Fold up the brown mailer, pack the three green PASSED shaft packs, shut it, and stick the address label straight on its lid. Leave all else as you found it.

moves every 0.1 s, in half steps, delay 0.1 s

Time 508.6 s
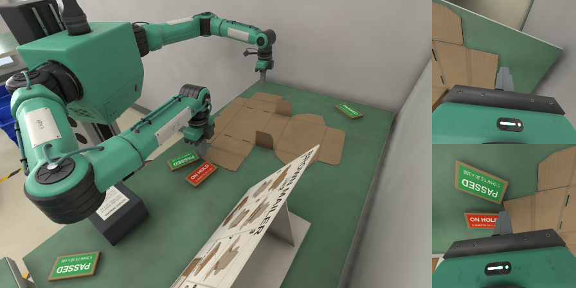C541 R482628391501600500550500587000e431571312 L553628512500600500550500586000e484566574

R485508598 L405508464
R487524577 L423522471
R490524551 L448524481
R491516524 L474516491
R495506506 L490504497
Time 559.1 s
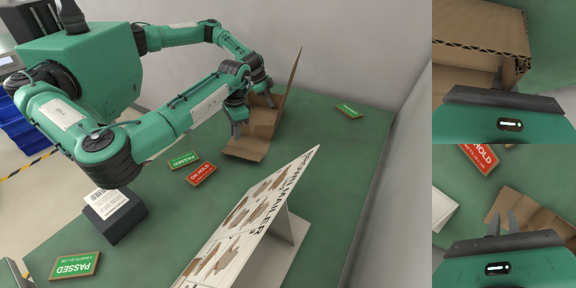C541 R511616392501600500473500596014e446568327 L561634469546586480541500591009e493573561

R496516458500536500497
R497518462500538500500e479502478
R500522469500538500500
R501528473500538500500
R504534480499536502496
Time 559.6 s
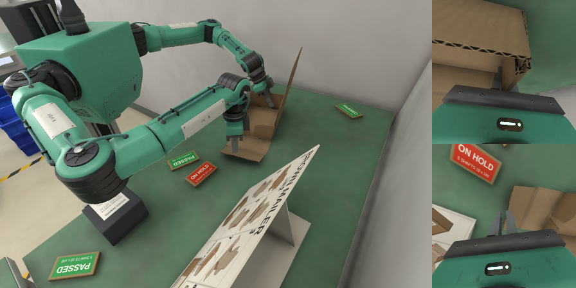C541 R510621382501600500507499600011e440570320 L561634469546586480541500591009e493573561

R505540484499536502500
R506542489500536500495
R505534494500528500500
R505524497500520500500
hold
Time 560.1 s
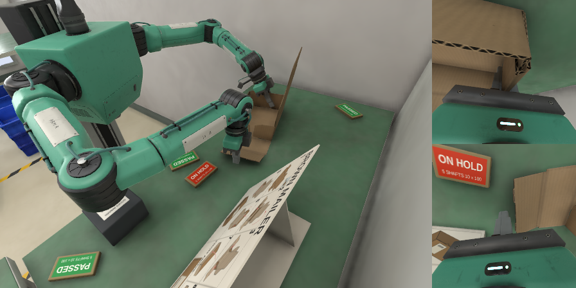C541 R511630378500600500537500593000e439576319 L561634469546586480541500591009e493573561

R502504501
hold
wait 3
R503500503
R504502501
hold
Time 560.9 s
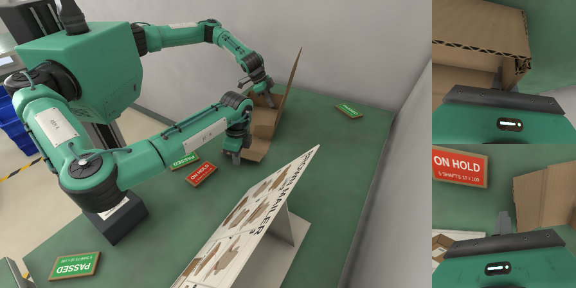C541 R511631378500600500539500592000e439577320 L561634469546586480541500591009e493573561

hold
hold
R502510504
R502522507
R501528508
R502526510
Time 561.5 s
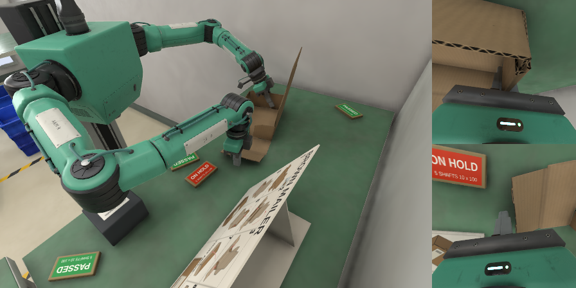C541 R511635379500600500539500592000e439579320 L561634469546586480541500591009e493573561

R506514515
R510500523503502500500
R511482524511502496500
R511472524519500492500e490494490
R513470529526500487500e484500485
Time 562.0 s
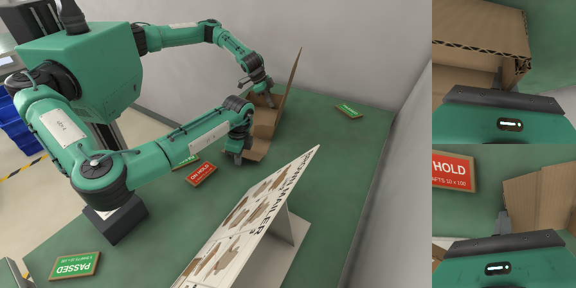C541 R513635383502600506540494592000e440579321 L561634469546586480541500591009e493573561

R516472534533500485500
R517482539534500486500
R519490544531498487500
R518508541524498489500
R516524531518500491500
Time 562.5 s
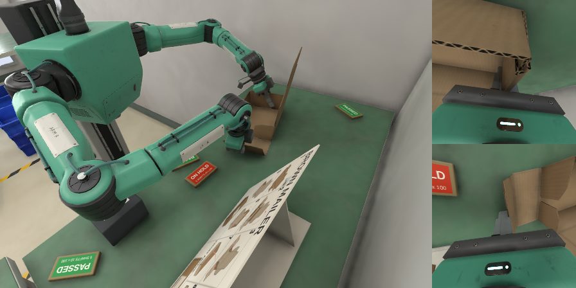C541 R516629392513594531537466587000e436584318 L561634469546586480541500591009e493573561

R512540523512500494500
R512546523507500498500
R511538524
R513516529
R510468519
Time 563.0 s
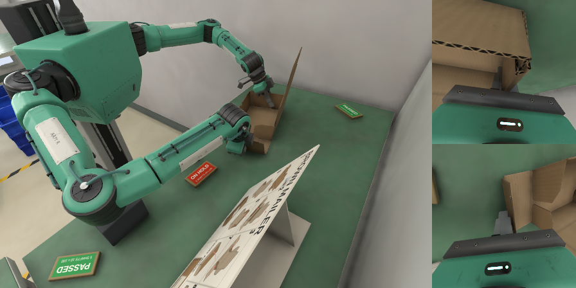C541 R519634398517590541535456583000e436589320 L561634469546586480541500591009e493573561

R511458522
R514458527
R516460534500500500510
R520464539500500500509e528478523
R520470542500500500518
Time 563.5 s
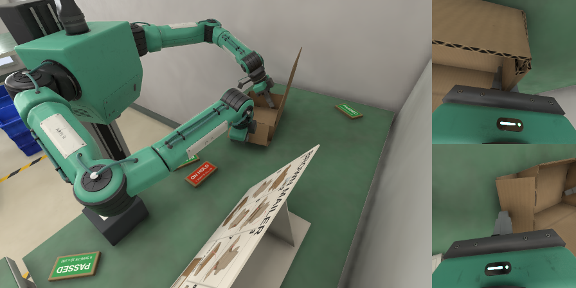C541 R521624403517590540535456583008e440586323 L561634469546586480541499591009e493573561

R520480542
R518490541498500499521
R517498539
R517502537496500502500
R515506533492500504500
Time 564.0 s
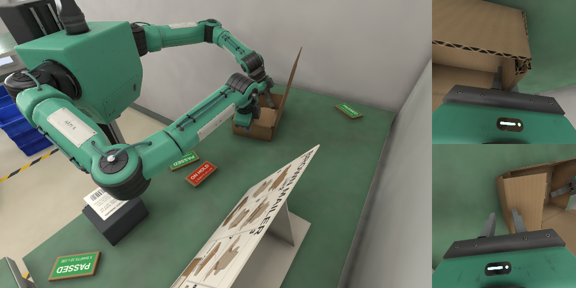C541 R526619413518590540535456582037e447582330 L561634469546586480541499591009e493573561

R513508529486502501500
R513508526481504498500
R513508526477504497500
R512510523471504497500
R512510517467506494500e530460542
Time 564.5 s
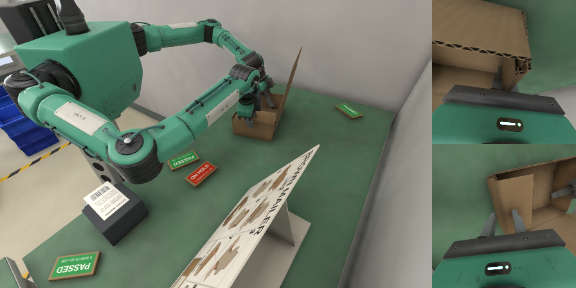C541 R529619421520595526537468587037e456577341 L561634469546586480541499591009e493573561

R509510508462506490500
R509512502462506487500
R511518499467504484500
R515524497470504480500
R519534492474504479500
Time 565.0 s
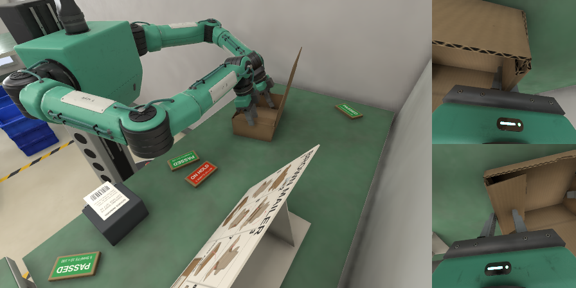C541 R531621422530595498539490592038e460569348 L561634469546586480541499591009e493573561

R524544489478502480500
R527554486481502485500
R531564481486502489500
R535574477489504494500
R510508500500500503500 L510510500
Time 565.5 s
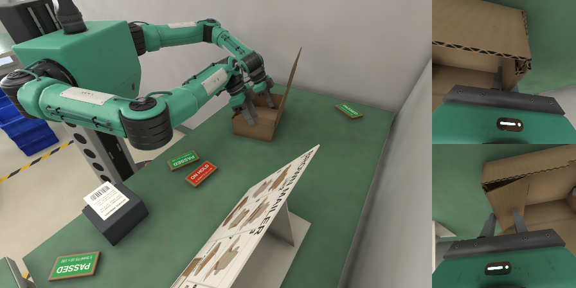C541 R531621423546587485538496593038e461567350 L561634469546586480541499591009e493573560

R510508500500500503500
hold
hold
hold
hold
